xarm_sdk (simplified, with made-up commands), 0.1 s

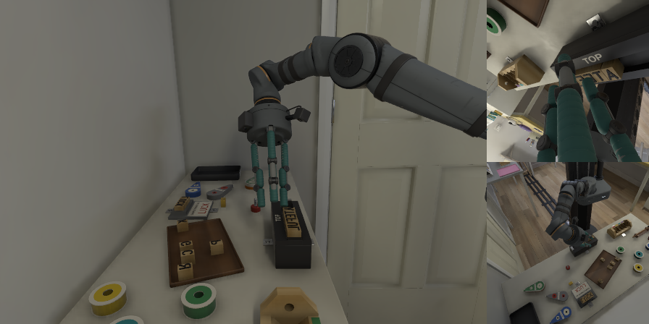R 536 -212 107, -13 59 -80, 19 -78 -60, 37. Base. Camera 459 311 320, 24 -94 -25, -97 -24 -4
arm.set_servo_cartesian([535.8, -212.4, 107.3, -143.2, -0.5, 13.2])
arm.set_gripper_position(248)
base.move(0.0, 0.0, 0.0)

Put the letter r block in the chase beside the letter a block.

arm.set_servo_cartesian([568.3, -178.9, 104.1, -147.7, -1.5, 16.6])
arm.set_gripper_position(244)
base.move(-0.1, 0.0, 0.0)
